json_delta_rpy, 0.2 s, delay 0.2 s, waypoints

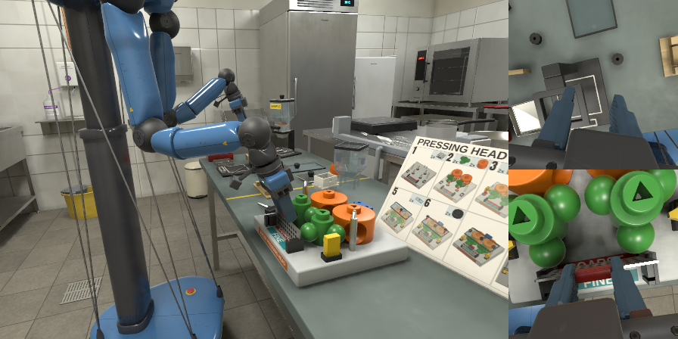R 469 -366 892, 34 10 -94, 28 -96 0, 39. L 374 335 1032, 32 13 -94, -11 -98 -17, 42. Base. Camera 371 -1056 1208, 3 96 -28, 100 -4 -3

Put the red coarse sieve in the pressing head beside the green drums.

{"right": {"position": {"x": -0.1, "y": 0.2, "z": -1.5}, "rotation": {"roll": -0.8, "pitch": 0.5, "yaw": -0.2}, "grip": 0.51}, "left": {"position": {"x": 1.0, "y": -0.4, "z": 0.1}, "rotation": {"roll": -0.3, "pitch": 0.2, "yaw": -0.2}}, "base": {"forward": -0.2, "left": -0.2, "turn_left": 0.0}}
